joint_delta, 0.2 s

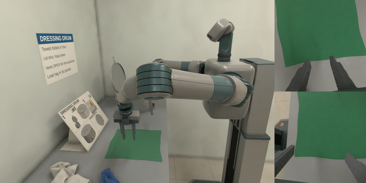R joints 91 43 -99 111 -75 68 -17, 521 -126 133, -17 34 -93, 97 -13 -22, 128. L joints 112 39 -126 112 -75 53 -28, 564 171 140, 0 -20 -98, -100 0 0, 48. Torso joints 712. Base. Camera 384 977 667, 14 -94 -31, -99 -14 -4

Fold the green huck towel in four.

R517483490500449508489500 B500500500
